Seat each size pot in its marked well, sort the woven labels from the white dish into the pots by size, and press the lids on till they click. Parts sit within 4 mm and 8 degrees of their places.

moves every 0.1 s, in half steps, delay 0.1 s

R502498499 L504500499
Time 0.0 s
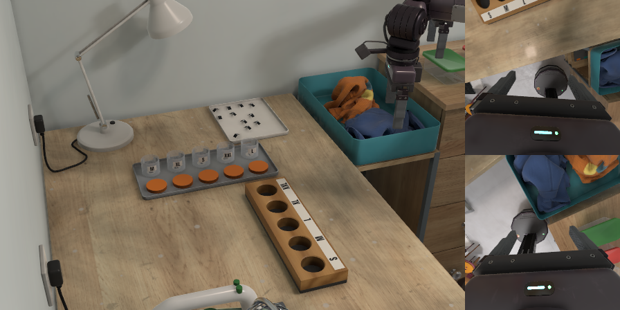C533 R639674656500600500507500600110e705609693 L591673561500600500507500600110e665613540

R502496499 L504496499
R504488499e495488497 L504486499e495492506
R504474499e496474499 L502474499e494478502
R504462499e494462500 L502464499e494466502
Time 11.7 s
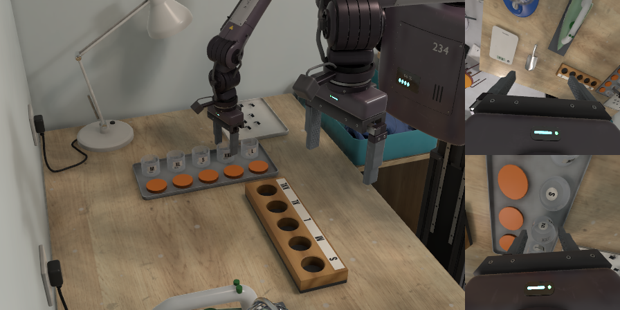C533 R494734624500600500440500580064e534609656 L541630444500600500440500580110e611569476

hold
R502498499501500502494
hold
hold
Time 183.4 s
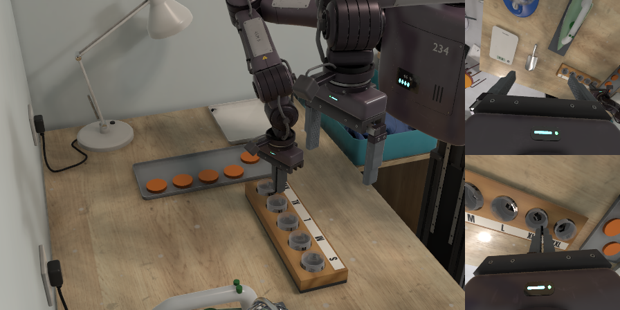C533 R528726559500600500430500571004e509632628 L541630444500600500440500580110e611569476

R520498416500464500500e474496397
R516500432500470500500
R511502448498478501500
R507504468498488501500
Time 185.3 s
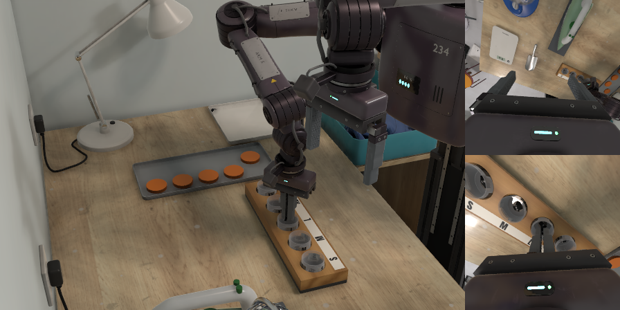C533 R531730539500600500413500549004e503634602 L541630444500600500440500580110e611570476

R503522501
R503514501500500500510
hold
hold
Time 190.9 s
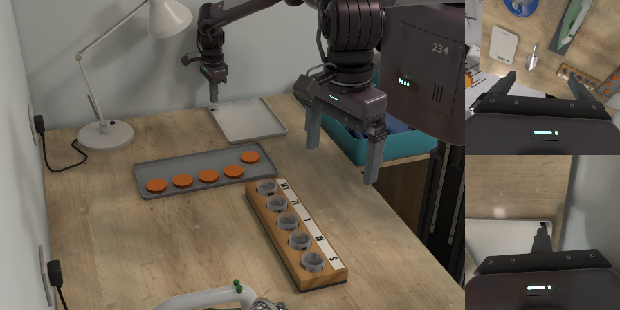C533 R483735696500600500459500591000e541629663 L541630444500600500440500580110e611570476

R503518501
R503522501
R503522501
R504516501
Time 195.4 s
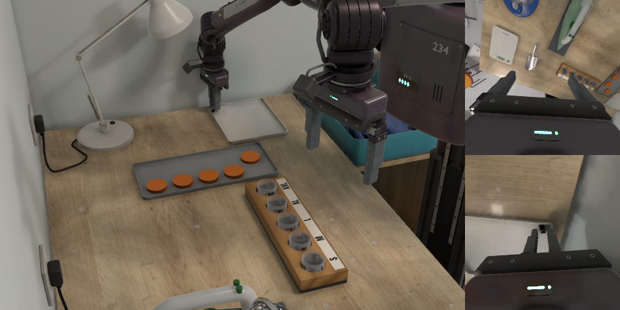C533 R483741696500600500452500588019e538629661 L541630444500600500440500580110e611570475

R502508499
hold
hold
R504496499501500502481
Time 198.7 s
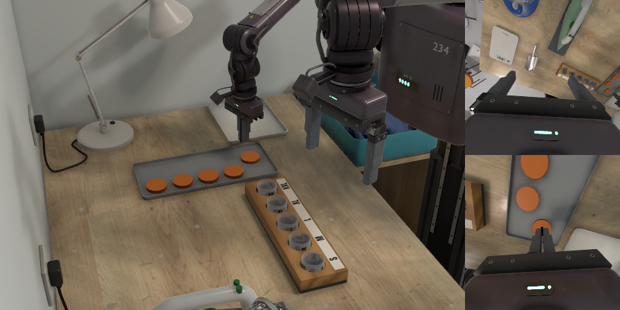C533 R507726619499600500436500577004e552624668 L541630444500600500440500580110e611569475

R533498397500490500500
R532500396500490500500
R535498397500490500500
R533498399498490501500
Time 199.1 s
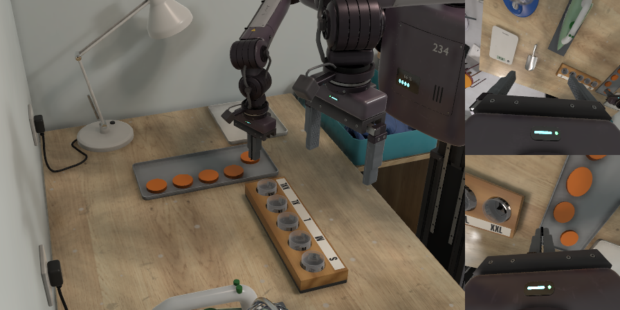C533 R514726596500600500430500572004e536628660 L541630444500600500440500580110e611570476

R529500413498492501500
R524502431500494500500
R516504457
R509504476
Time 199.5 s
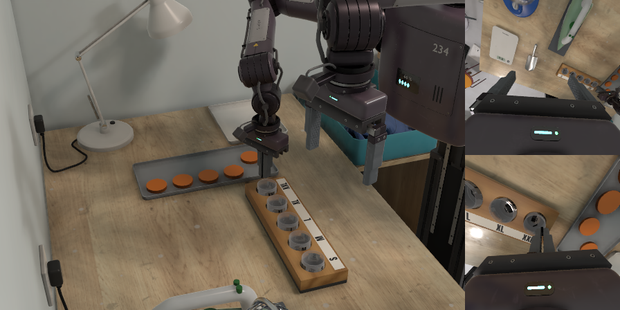C533 R520727577499600500426500567004e521633646 L541630444500600500440500580110e611570476

R506502492
hold
hold
hold
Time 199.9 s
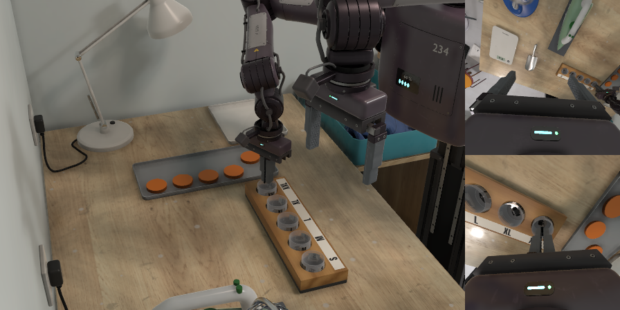C533 R521727574500600500426500567004e519634643 L541630444500600500440500580110e611570476

R502516499e493498492
R502534499
R502532499
R503520501500500500510
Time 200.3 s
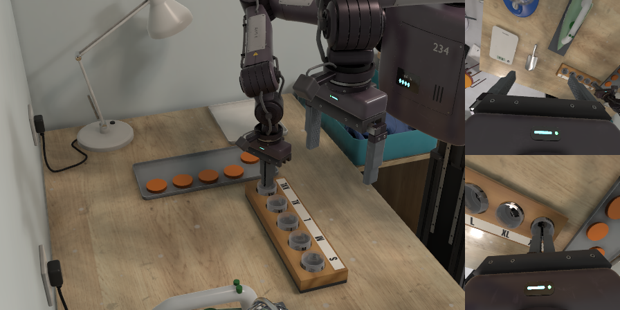C533 R520731574500600500426500567004e518634642 L541630444500600500440500580110e611569476

R503510501
hold
hold
hold
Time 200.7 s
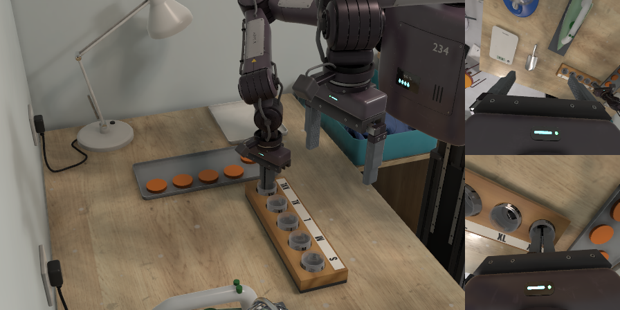C533 R520734574500600500426500567007e518635641 L541630444500600500440500580110e611569476

hold
hold
hold
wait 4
R502480499
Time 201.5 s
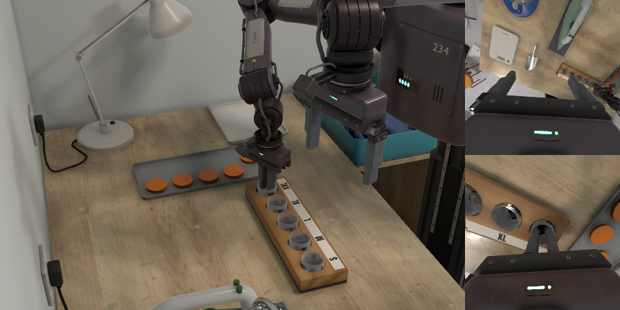C533 R521734574500600500426500567014e518635642 L541630444500600500440500580110e611569476

R503462501
R500460506
R499466517500498500500
R495478544500492500500
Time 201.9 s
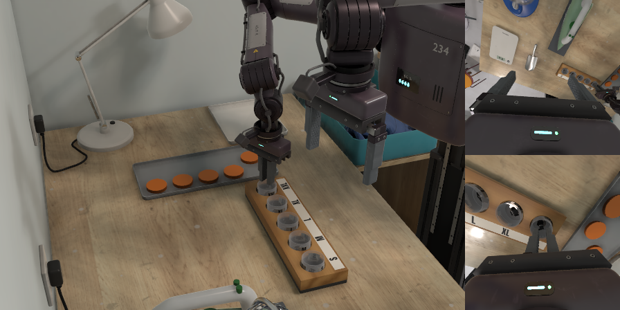C533 R520727575500600500426500567014e519634644 L541630444500600500440500580110e611569476

R488490569500484500540
R485496586500474500540
R484498595500468500540
R484498595500466500540
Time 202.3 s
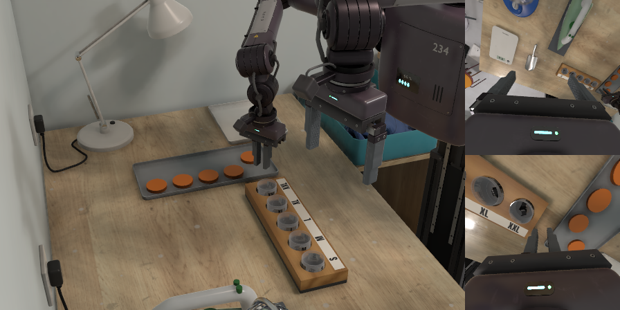C533 R517725591500600500417500555025e530630656 L541630444500600500440500580110e611569476

R484498595500464500536e575482545
R482500596501464502500e572488536
R481502594501464502500e565488528
R485514585500464500500
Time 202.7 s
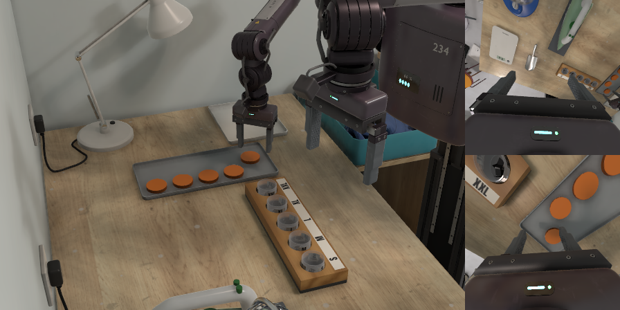C533 R513726612500600499405500531068e549625667 L541630444500600500440500580110e611570476

R489528566502466499500
R496538539503472501500
R500542515501478502500
R503534501500488500500
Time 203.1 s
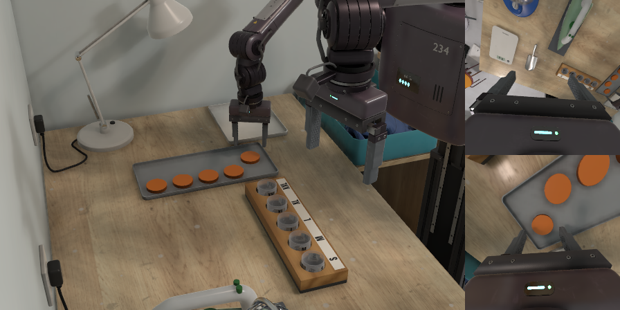C533 R510733624500600500400500509068e555623669 L541630444500600500440500580110e611570476

R502520499
R502508499
hold
hold
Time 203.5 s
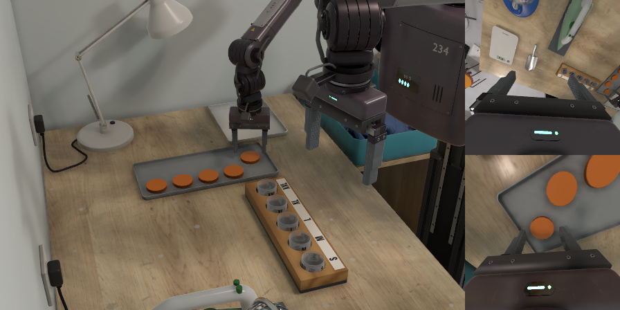C533 R510737624500600500400500505068e552623668 L541630444500600500440500580110e611570476

hold
hold
R502512499
R504526499
R504526501
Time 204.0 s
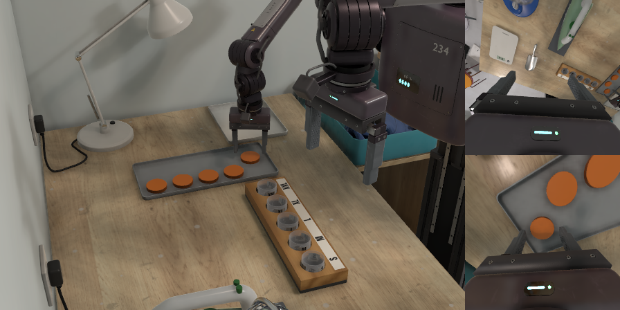C533 R510738624500600500400500505068e551623668 L541630444500600500440500580110e611570476

R503518501
hold
R502500499
R502498499501500502478
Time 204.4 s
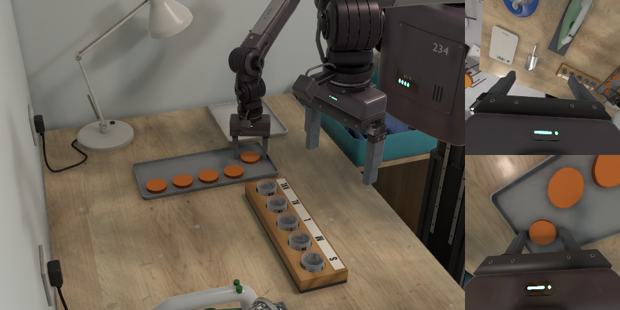C533 R511743624500600500400500505068e548624667 L541630444500600500440500580110e611570476

hold
hold
hold
hold
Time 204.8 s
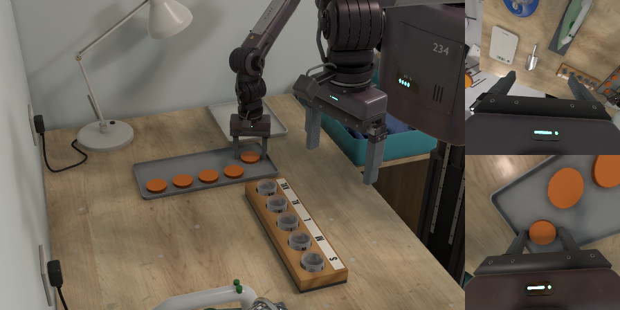C533 R511743624500600500400500505059e548624667 L541630444500600500440500580110e611570476

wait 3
R502496499500500500490
R502492499
R504488499
R504488499
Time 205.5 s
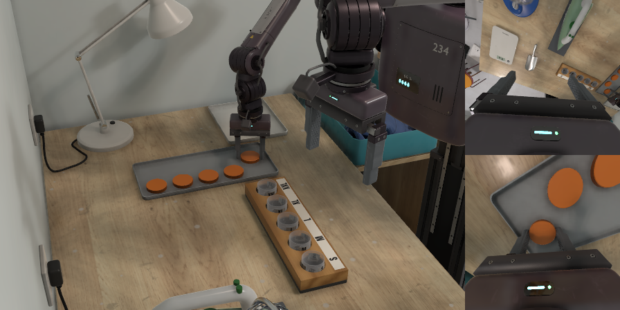C533 R510742624500600500400500505054e549624667 L541630444500600500440500580110e611570476

R502486499
R502484499
R503482501
R503480501e512504505
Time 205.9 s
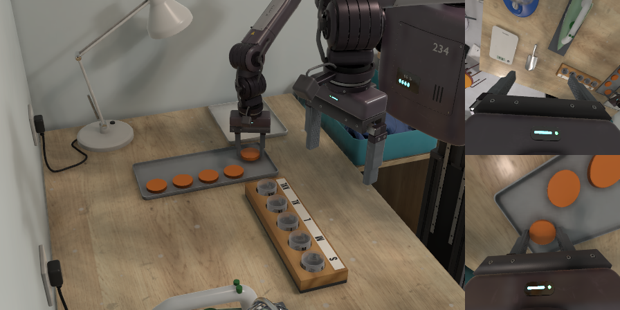C533 R511739624500600500400500505054e550623667 L541630444500600500440500580110e611570476

R504476499
R504474499
R503474501
R502474499
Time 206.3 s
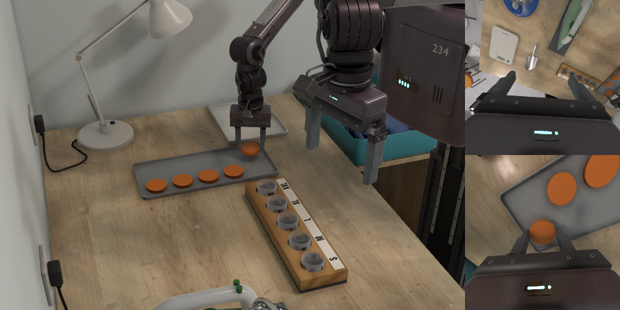C533 R511734624500600500400500505054e554623669 L541630444500600500440500580110e611570476

R502472499
R502474499
R501476497
R504480499
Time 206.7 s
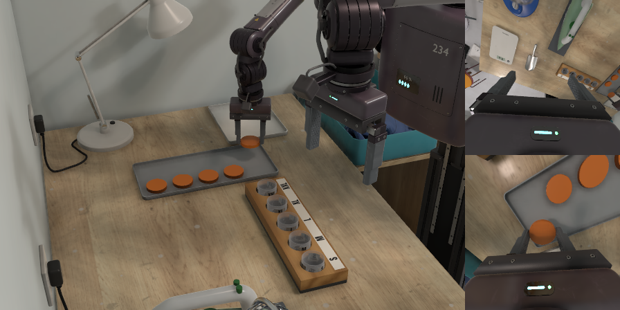C533 R511729624500600500400500505054e556622669 L541630444500600500440500580110e611570476

R504482499
R503482495
R503484491
R505486490500498500500
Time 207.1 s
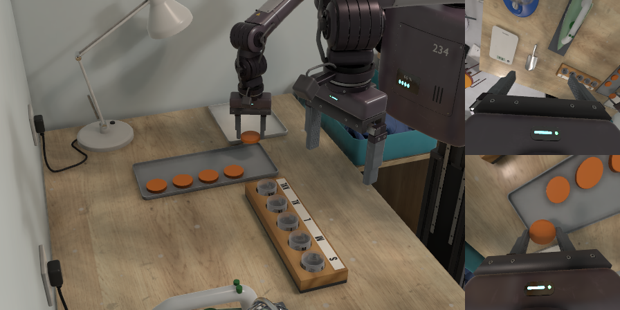C533 R511725624500600500400500505054e558622670 L541630444500600500440500580110e611570476

R504488486500490500500
R505490482500482500500
R508492479500472500500
R507492477500466500500e487512498
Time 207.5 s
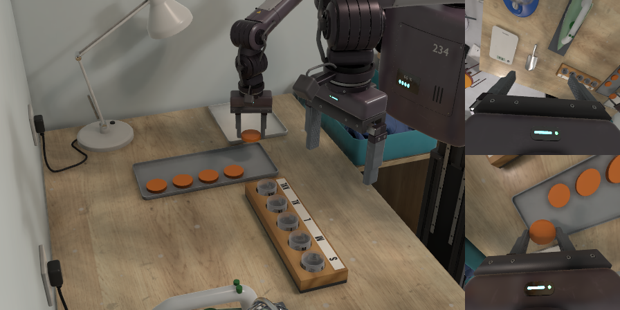C533 R511723621500600500400500498054e557622669 L541630444500600500440500580110e611570476

R509492474500462500500e484510497
R508496472500462500500
R509498470500462500500
R508498466500462500500
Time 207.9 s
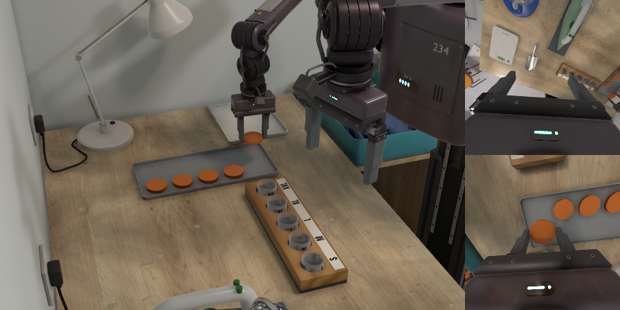C533 R512722615500600500404500471054e554623669 L541630444500600500440500580110e611570476

R509498463500462500500
R509498463500462500500
R510498465500462500500
R512498465500462500500
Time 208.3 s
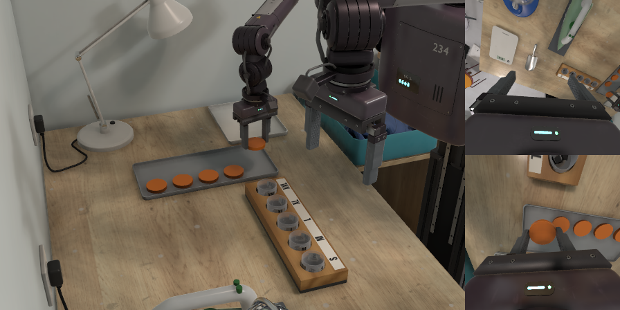C533 R514721607500600500417500444054e548624666 L541630444500600500440500580110e611570476

R511498463498464501500
R509498462498464501500
R509498462500462500500
R509498463500462500500
